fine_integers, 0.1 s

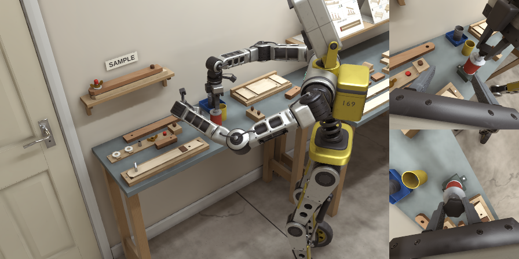R 508 -22 1017, 1 0 -100, -56 83 -1, 38. L 580 92 1028, 7 -80 -60, -100 -9 0, 80. Base. Camera -15 1486 2030, 32 -75 -59, -94 -35 -6
50796,-2208,101714,-9220,29976,-65,3777,57981,9150,102834,17491,-16029,8713,7981,0,0,0

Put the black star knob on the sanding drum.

50796,-2209,101514,-10389,29590,-62,46,57980,9151,102824,17496,-16025,8713,7981,-1,-6,-2
